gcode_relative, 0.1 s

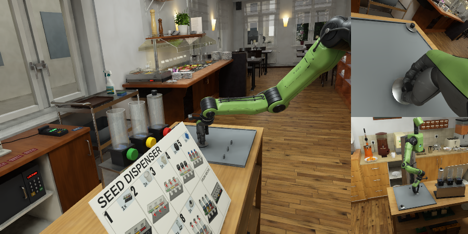R 440 -539 32, 0 0 -100, -13 -99 0, 15, tips 15 29 124, 24 59 126, 7 59 126, -10 40 66. Base. Camera 795 521 519, -20 -93 -30, -97 24 -8

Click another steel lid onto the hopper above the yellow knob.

G91 G1 X0.0 Y0.0 Z0.0 A0.0 B0.0 C0.0 S0.0
M100 (thumb) 1.0 10.7 -3.9
M100 (index) -1.0 -4.1 -2.0
M100 (middle) 0.0 -4.2 -1.9
M100 (ring) 0.0 0.0 -2.0
